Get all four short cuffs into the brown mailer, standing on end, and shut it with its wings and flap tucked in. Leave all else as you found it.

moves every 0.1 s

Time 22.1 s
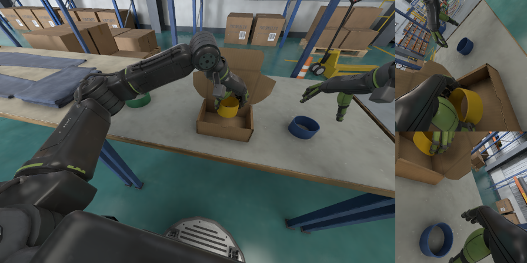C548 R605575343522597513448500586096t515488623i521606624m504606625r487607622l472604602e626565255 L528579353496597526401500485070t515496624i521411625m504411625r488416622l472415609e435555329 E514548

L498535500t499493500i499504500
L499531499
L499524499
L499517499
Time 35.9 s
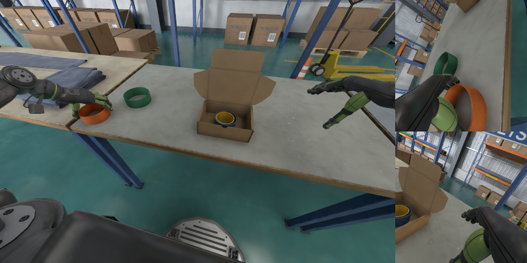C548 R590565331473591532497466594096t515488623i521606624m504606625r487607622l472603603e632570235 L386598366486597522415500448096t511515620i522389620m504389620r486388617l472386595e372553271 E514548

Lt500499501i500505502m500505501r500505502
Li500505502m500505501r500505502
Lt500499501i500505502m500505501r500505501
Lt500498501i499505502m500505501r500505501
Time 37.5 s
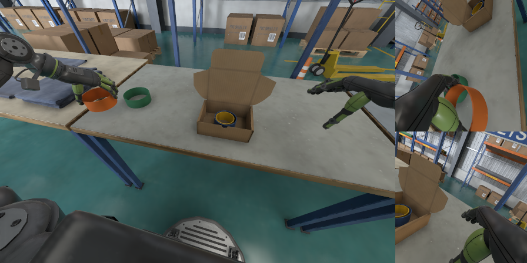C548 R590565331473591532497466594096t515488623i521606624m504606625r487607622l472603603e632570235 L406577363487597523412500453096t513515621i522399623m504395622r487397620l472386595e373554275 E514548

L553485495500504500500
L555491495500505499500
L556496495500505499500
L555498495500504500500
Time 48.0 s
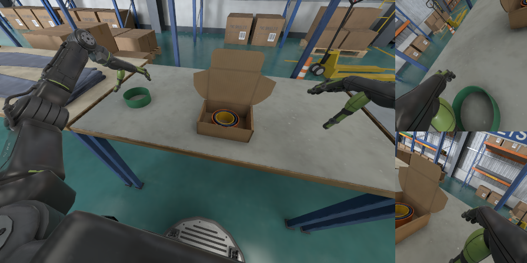C548 R590565331473591532497466594096t515488623i521606624m504606625r487607622l472603603e632570235 L424585399500600500425500434096t515536607i521372608m504371609r488370605l470376584e401559314 E514548

hold
L497505502t500495505i500505504m500505504r500505504l501503504
L494512505
L495518506i500504504m500505504r500504504
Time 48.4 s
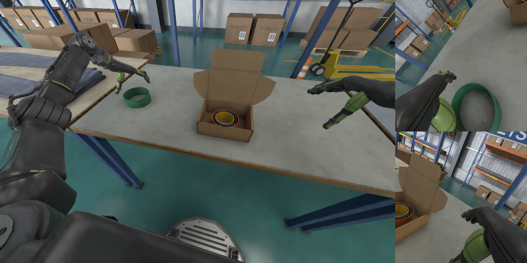C548 R590565331473591532497466594096t515488623i521606624m504606625r487607622l472603603e632570235 L422589400500600500425500434096t515532612i521376611m504375613r488375609l470378587e402560315 E514548

L497520504t500498501i500501500m500500499l501502502
L499519501i500501501m500501501
L499514499t500500499e497503499
L499507499t500497501i500503502m500502501
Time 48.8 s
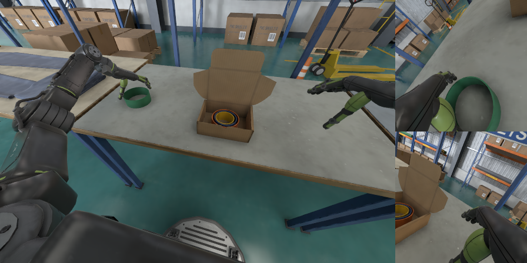C548 R590565331473591532497466594096t515488623i521606624m504606625r487607622l472603603e632570235 L421596401500600500425500434096t515531612i521377613m504376614r488375610l471380589e402563315 E514548

Lt500501500i500499500m500499500
Lt500498501i500501500m500501500
Lt500496503i500502501
L500497499t500504497i500494495m500495495r500495495l499496495
L500490499t500507494
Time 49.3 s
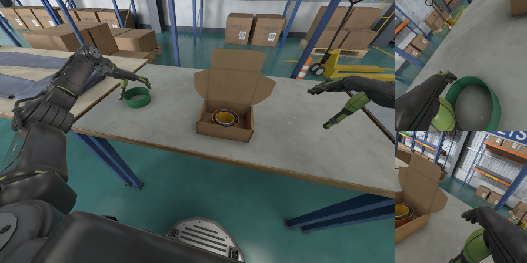C548 R590565331473591532497466594096t515488623i521606624m504606625r487607622l472603603e632570235 L421596401500600500425500434096t515530612i521375611m504374611r488373608l470378587e402562315 E514548

L501482499t500507494
L502475499m500498499l500499499
L502472497t500501499
L504479494
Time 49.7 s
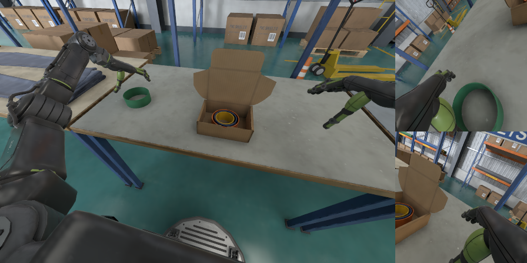C548 R590565331473591532497466594096t515488623i521606624m504606625r487607622l472603603e632570235 L422586401500600501425501434096t515535608i521371608m504371609r488370605l470376584e403559315 E514548

L506490491
L505497493
hold
hold
hold
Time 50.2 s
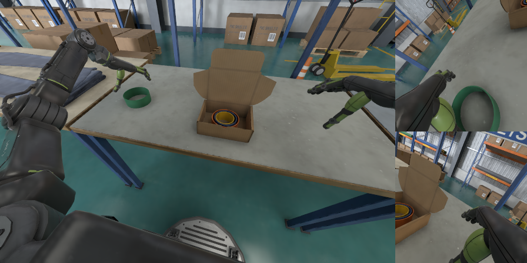C548 R590565331473591532497466594096t515488623i521606624m504606625r487607622l472603603e632570235 L424585399500600500425500434096t515535607i521371608m504371609r488370605l470376585e401559314 E514548

L500511499t500495505i500506505m500505505r500504504l501503503
L500523498
L499527498t500496504i500503502m500502502r500505504l501503504
L500523499t500498501i500501500m500501499
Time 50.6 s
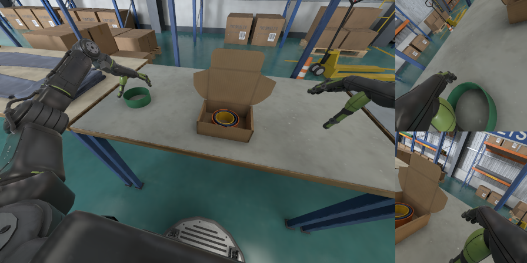C548 R590565331473591532497466594096t515488623i521606624m504606625r487607622l472603603e632570235 L424593398500600500425500434096t515531612i521376612m504375613r488374609l471379588e400563313 E514548

L500513499t500501500i500500501m500501501
Lt500501499i500501501m500502501
L500499499t500497501i500503502m500503502
Lt500499500i500501500m500501500
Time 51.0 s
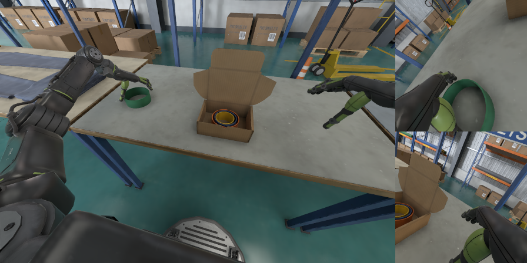C548 R590565331473591532497466594096t515488623i521606624m504606625r487607622l472603603e632570235 L424596398500600500425500434096t515531612i521377613m504376614r488376610l471380589e399564312 E514548

Lt500497502i500506504m500505504r500505504l501506506
Lt500492506i500511508m500511508r500511508l501511510
Lt500491506m500511508r500511508l501512510
Lt500495504i500511507m500512507r500512507l500510507
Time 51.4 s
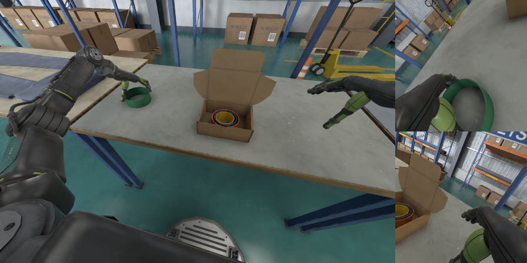C548 R590565331473591532497466594096t515488623i521606624m504606625r487607622l472603603e632570235 L424596399500600501425500434096t515525616i521384619m504385621r488385617l472390598e399564312 E514548

Lt500502498i500501500m500497498r500503502l500501501
Lt500498500i500502500
Lt500493502i500502499m500496496
Lm500501499
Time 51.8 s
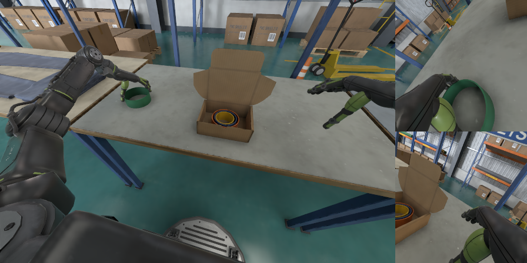C548 R590565331473591532497466594096t515488623i521606624m504606625r487607622l472603603e632570235 L424597399500600501425501434096t515524616i521385619m504383619r488388619l472391599e399564312 E514548

Lt500492503i500507503m500506502r500503502l500503502
L500497499t500495502i500508504m500505503
R499499501 L500494499t499495502i500510505m500505503r500504502l500503502
R494499511504496501500 L502484498
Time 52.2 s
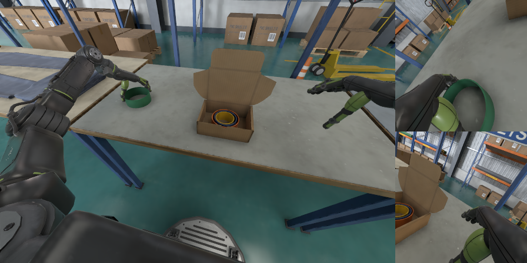C548 R590565332473591532497466594096t515488623i521606624m504606625r487607622l472603603e632570235 L424596398500600500425500434096t516521618i521385619m504386621r488390620l472394601e399564312 E514548

R488500522507491502500 L506471497m500503501r500503501
R482503534507490502500 L518463492500504500500i499509503
R479506542507492501500 L530461486500508500500
R479512540505495500500 L537466479500510500500e500489501
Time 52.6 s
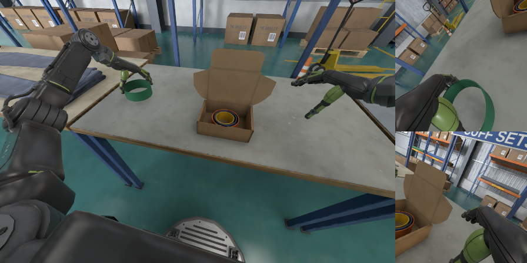C548 R583566346466587536486457589096t515488623i521606624m504606625r487607622l472603603e627577248 L431583395500600500421500438096t516521618i521386620m504386621r487390620l472394601e400560314 E514548

R480515532 L539472472500510500500
R479511519 L539481465499510500500
R479505508 L538489461499511500500
R487501502 L537496458500511500500
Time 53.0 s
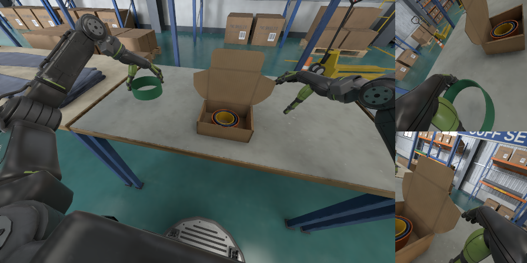C548 R574571355466586537484456588096t515488623i521606624m504606625r487607622l472603603e622581258 L447574382499600500413499451096t516521618i521386619m504386621r487390620l472394601e398559312 E514548

L537498457500510499500
L537499459499510499500e496503496
L540499461499511499500t498495501r501503501e501500501
L544499466499511499500
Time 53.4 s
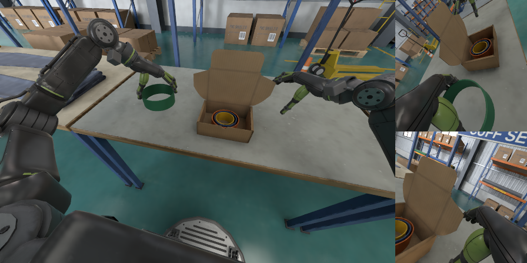C548 R572572356466586537484456588096t515488623i521606624m504606625r487607622l472603603e621581258 L464575365500600501406500466096t516521618i521386619m504386621r487390620l472394601e396560310 E514548

L548499472499510500500
R500498499 L551498479500510500500
L553499485500510500500
L554499488500511499500
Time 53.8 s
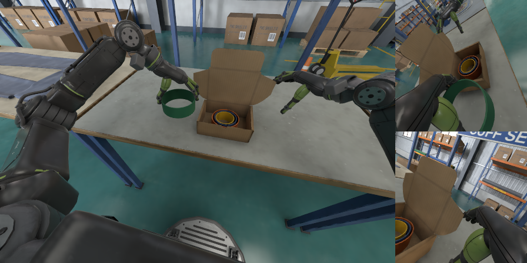C548 R572571356466586537484456588096t515488623i521606624m504606625r487607622l472603603e621581258 L485574355499600500402499480096t516521618i521386619m504386621r488390620l472394601e406561318 E514548

L554499489500511499500
L554499491500510499500t497496501i499508503m501503500r501504501e541495519
L554498493500510500500
L553497496501510500500
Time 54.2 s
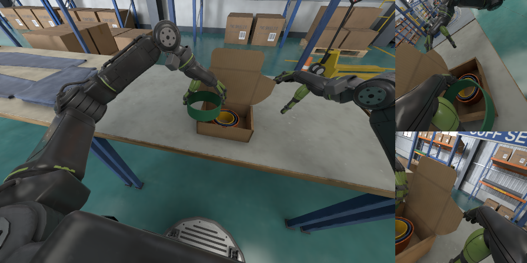C548 R572571355466586537484456588096t515488623i521606624m504606625r487607622l472603603e621581258 L509574352499600500400499496096t515521618i521386619m504386621r488390620l472394601e424559326 E514548

L551498499501510499500
L542498502500510499500
L529498502500510499500
L514498501
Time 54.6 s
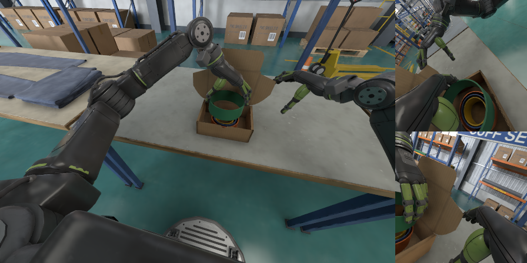C548 R572571355466586537484456588096t515488623i521606624m504606625r487607622l472603603e621581258 L527574352500600500401500511096t515521618i521386619m504386620r488390620l472394601e442557329 E514548

hold
hold
hold
Lt498497501i499509503m500503501
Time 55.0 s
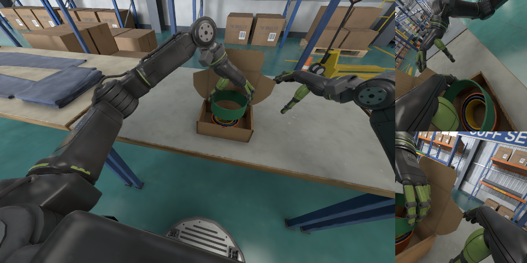C548 R572571355466586537484456588096t515488623i521606624m504606625r487607622l472603603e621581258 L528574352500600500401500512096t515521618i521386619m504386620r488390620l472394601e444557330 E514548

hold
hold
R498498499 L498499500
hold
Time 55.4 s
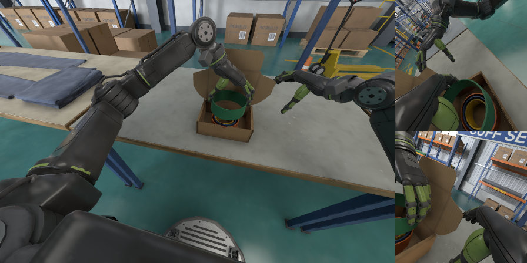C548 R572571355466586537485456588096t515488623i521606624m504606625r487607622l472603603e621581258 L528574353500600500401500512096t515521618i521386619m504386621r488390620l472394601e444557330 E514548

hold
hold
L498511499
L498525500
L499535500500501500500
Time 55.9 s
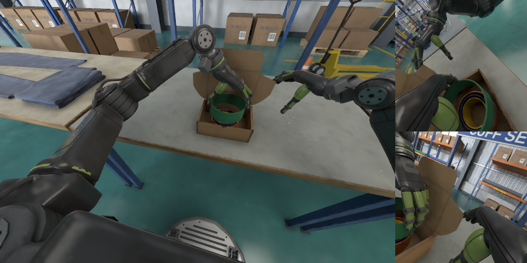C548 R572571355466586537484456588096t515488623i521606624m504606625r487607622l472603603e621581258 L528579353500600500401500512096t515521618i521386619m504386621r488390620l472394601e442561329 E514548

L499536500
L499531499
L499523499e495509498
L499517499e495506498
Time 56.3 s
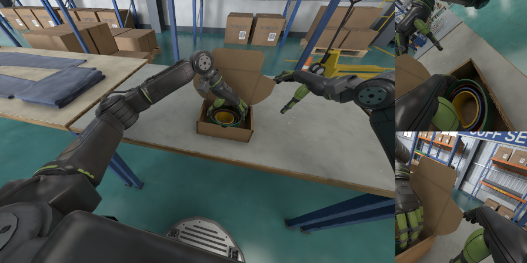C548 R572571355466586537484456588096t515488623i521606624m504606625r487607622l472603603e621581258 L528593353500600500401500513096t515521618i521386619m504386621r488390620l472394601e440568328 E514548

L499512499e499506499
L499507499
hold
hold
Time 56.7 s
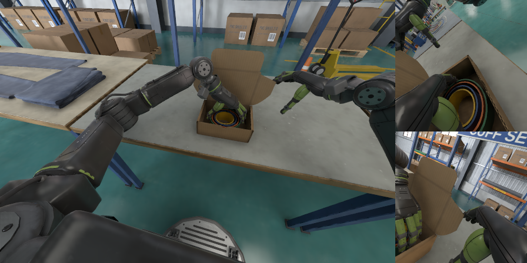C548 R572571355466586537484456588096t515488623i521606624m504606625r487607622l472603603e621581258 L528596353501600500401501513096t515521618i521386619m504386621r488390620l472394601e440570328 E514548

hold
R492500489 L499503499t499493502i498511504m500504501r501504501
R486501479 L499505499t499492503i498512504
R488501476
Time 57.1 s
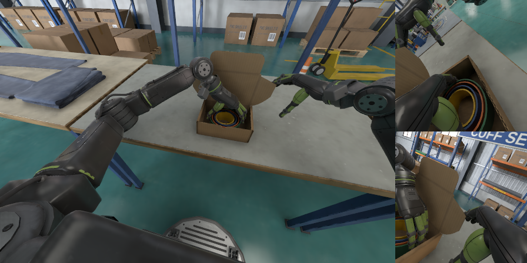C548 R569572350466586538485455588096t515488623i520607624m504606625r487607622l472603603e622581256 L528596353501600500401501513096t515521618i521386619m504386621r488390620l472394601e440570328 E514548

R491502477i501499500
R490503478 L498505500
R486503479
R480502482
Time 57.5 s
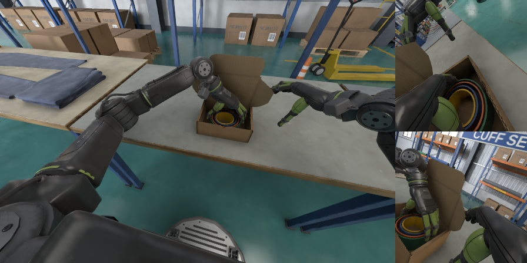C548 R564573341466586538485456588096t515488623i520607623m504606625r487607622l472603603e624582250 L528596353500600500401500513096t515521618i521386619m504386621r488390620l472394601e440570328 E514548

R475501486i501497501
R472500494500499500500
R476499500i502497502
R498496500i503497502
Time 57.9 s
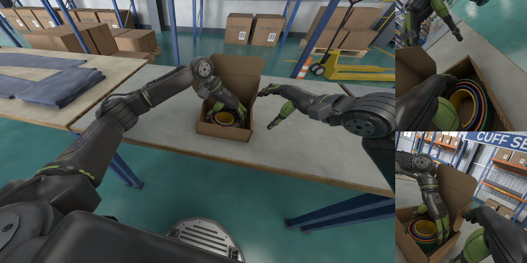C548 R555574339466586538485455588096t515488623i519605624m504606625r487607622l472603603e622584254 L528596353500600500401500513096t515521618i521386619m504386621r488390620l472394601e440570328 E514548

R522492498i504498501
R533485501i503499500
R529480505
R516486505i499505498
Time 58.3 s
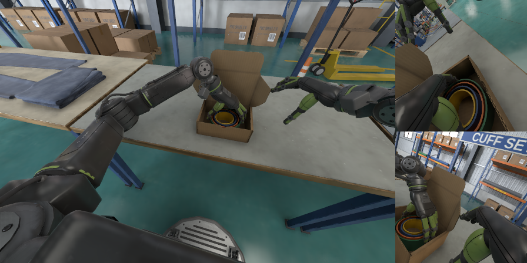C548 R568568340465586537485455588096t515488623i523600626m504606625r487607622l472603603e625580250 L528596353500600500401500513096t515521618i521386619m504386621r488390620l472394601e440570329 E514548

R505495502
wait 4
Lt498493502i499512505r501505502
hold
hold
Li499514504m501504501r501506502
hold
hold
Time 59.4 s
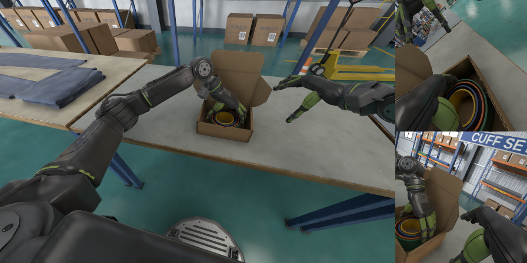C548 R568567340466586537484456588096t515488623i521601626m504606625r487607622l472603603e626579250 L528596353501600500401501513096t515522618i521387619m504387621r488391621l472394601e440570328 E514548

hold
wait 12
R496492511496505499500 L498504500t499494502i499508503m500503501r501504501
R492485524492511498500 L498503500t500499501i500502501m500501501r500501500
R488478536491513498500 L498502500t497501499i500499499m500498499r500498499l500499499
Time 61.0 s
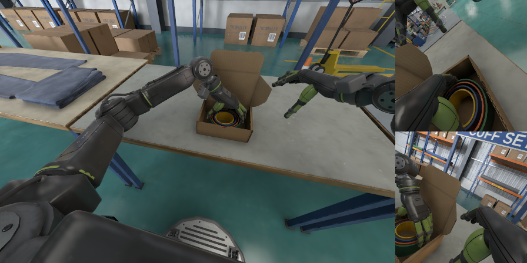C548 R567565345469589535491461592096t515488623i521601626m504606625r487607622l472603603e623577258 L528596353500600500401500513096t516522618i521386619m504386621r488390620l472394601e440570329 E514548

R486474542491513497500 L498499499501499500500t504504498i500497498m500496498r500496498l500496497
R485472544491514497500 L498488497507498500500t505506496i500494496m500495496r500491495l500493495
R481473542491514497500 L498473496512496499500t502506496i500493495m500494495r500488492l500488490
R469480533491512494500 L495459493515495498500t496503497r500492493l500492493
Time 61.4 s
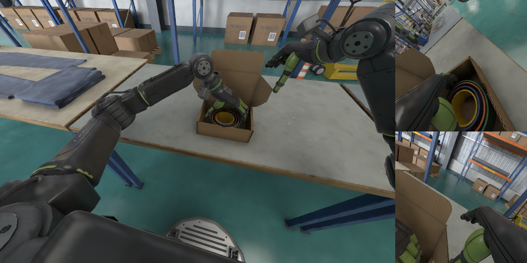C548 R562554363479594527508474596096t515488623i521601626m504606625r487607622l472603603e608563281 L528591352500600509401499510096t519529614i521380615m504381617r488381615l472386596e438567328 E514548

R457488524491511490500 L490454492514493499500t496500499i500498499m500497498r500496496l500495496
R448496517491510488500 L482461492509489500500l499497497
R447502512492509488500 L474472492504484500500m500499500
R454509508494506491500e455482519 L469479493502482500500
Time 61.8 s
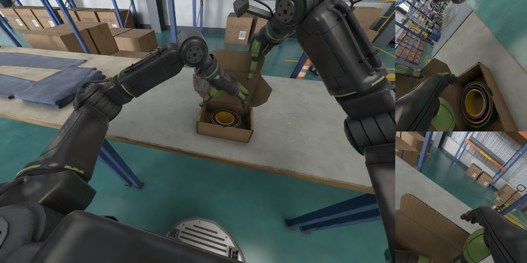C548 R543552371497599515520486597096t515488623i521601626m504606625r487607622l472603603e586549296 L521575350498597524400500493096t514528614i521378614m504378615r488378612l471382591e430559327 E514548

R464513506496504495500e468492511 L468482493502482500500
R475516504499502498500 L469484495501483499500
R482517502 L469485497500484496500
R489515492501500500500 L469487501498486492500
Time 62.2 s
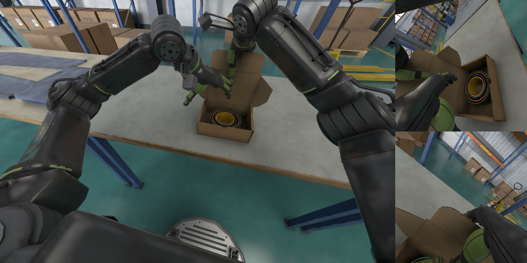C548 R531559373503599512523488597096t515488623i521601626m504606625r487607622l472603603e576549300 L507569348495597524405503468096t514528614i521378614m504378615r488378612l471381591e419555324 E514548

R494510483502500499500e510507497 L469490504496489488500
R496510483504500499500e514503496 L470492506495490486500e463508480
R497510488506500499500e514503496 L470493508496490485500e463508477
R499508494508500499500e513506496 L470494509496490485500e464508474
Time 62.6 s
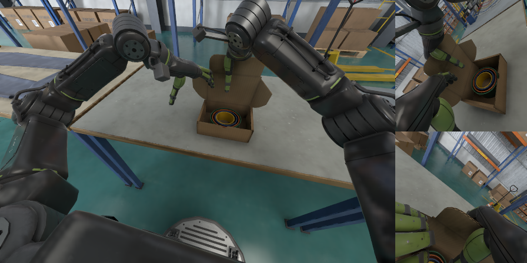C548 R528561368505598518523481596096t515488623i521601626m504606625r487607622l472603603e581549299 L494565351511597519414519453096t514528614i521378614m504378615r488378612l471381591e403559316 E514548

R500506496511500499500 L471495509496490485500
R501508497514500498500 L472495511496490485500
R501511497516500497500 L473497514496490486500
R501514498518500496500 L476502519496490486500
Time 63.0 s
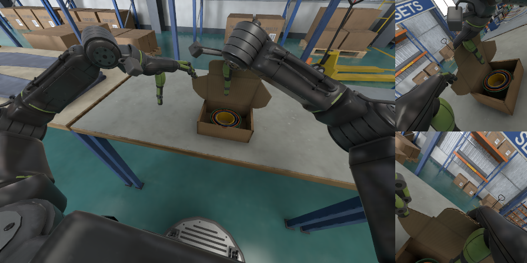C548 R528561367510592537521462590096t515488623i521601626m504606625r487607622l472603603e585552298 L482563356530594517428534439096t514528614i521378614m504378615r488377611l471381591e390562304 E514548

R502518500518500497500 L482508523496490486500
R502520503518500497500 L490513528496491487500
R503516504519500497500t501500500 L499516529497492489500
R503513506520499497500 L513517526499495493500
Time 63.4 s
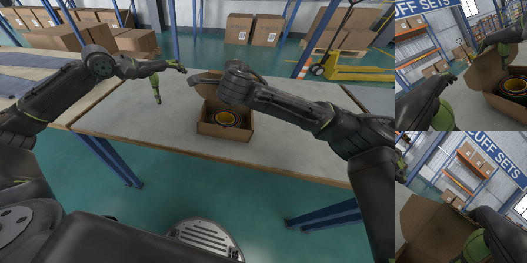C548 R529566368515579560518438577096t515488623i521601626m504606625r487607622l472603603e589559296 L477568367546587517445543429096t514528614i521378614m504378615r488377611l471381591e386566299 E514548

R504512508519500497500 L524516519
R504510509518500497500 L527511508
R504510508516500497500i500505498 L523505499
R503510505509500498500 L514501496
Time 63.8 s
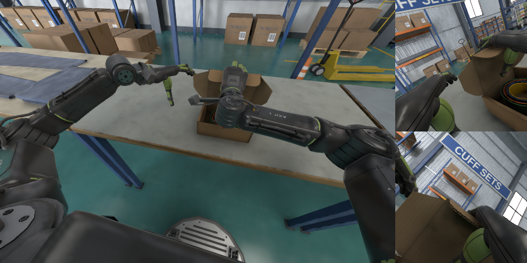C548 R529568372518559578514419558096t516488623i521604625m504606625r487607622l472604603e590566295 L487573372548586518447544428096t514528614i521378614m504378615r488377611l471381591e393570306 E514548

R503509503503500499500t499500500l500501499
hold
Rl499501500
hold
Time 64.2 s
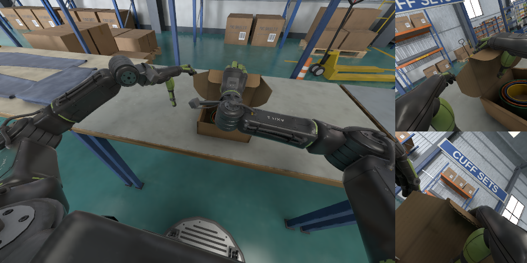C548 R529568373519557580513418555096t515487623i521606624m504606625r487607622l472604602e590566295 L488573371548586518447544428096t514528614i521378614m504378615r488377611l471381591e394570306 E514548

hold
L502500500
Rl500499501 L503500501
hold
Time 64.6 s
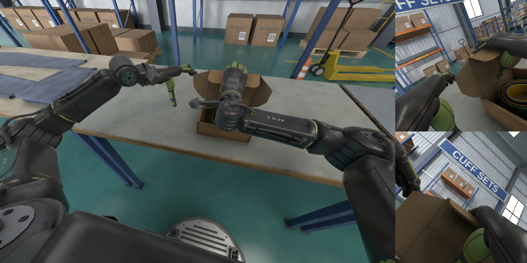C548 R529568373519557580513418555096t515487623i521607624m504606625r487607622l471605602e590566295 L489573371548586518447544428096t514528614i521378614m504378615r488377611l471381591e394570306 E514548

hold
Ri500499500l501499501
hold
L502498496t501495504i500512508m500511507r500511507l501508507
L504496488t501488507i500513508m500512508r500512508l501510508
Ri500499500l500499501 L504495484i500514509m500512508r500512508l501510508
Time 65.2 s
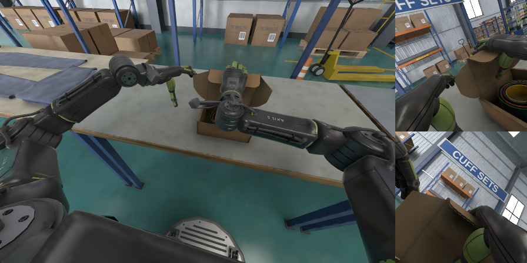C548 R529568373519557580513418555096t515487623i521606624m504606625r487607622l472604602e590566294 L489572369548586518447545428096t515523617i521386620m504386621r488386617l472388596e394570306 E514548

L502496484i500498498m500505503r500504503
Ri500499500 L502497483t500497502m500505502r500504502l500505504
L504497481t500497502e494495495
Rt501500500 L508499480t500503498i501504502m500501500r500504501l500504502e496496497
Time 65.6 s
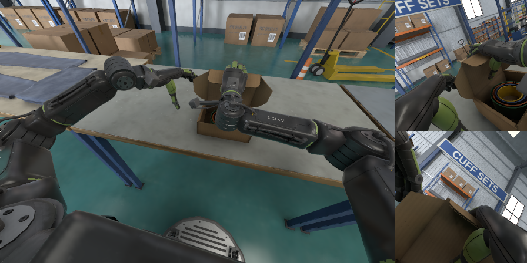C548 R529568373519556580513417555096t515487623i521605624m504606625r487607622l472604602e590566295 L490571362547586518447544427096t515515622i519384618m504393624r488392621l472395602e391569304 E514548

L513499480t500500498i502509505m500501500l500502501
Rt501501500 L518500482t500493501i502515507m500505501r500500501l500499500
L522501486t500486503i502515506m500506501r500499500
Ri500501499 Lm500505501
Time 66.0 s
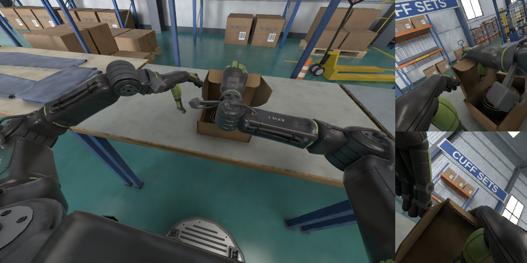C548 R529567373519556580513417555096t516488623i521605624m504606625r487607622l472604602e590566295 L496571355548586518448545428096t515509622i519395624m504397625r488393622l472396602e393569306 E514548

L498501502t500491502i502508503m500502501
Rt499499500i500502499l499500500 L484500511t500508500i502495499m500495500
Rl500501500 L481499518
Ri500502498 L486498518t500508499i501492498
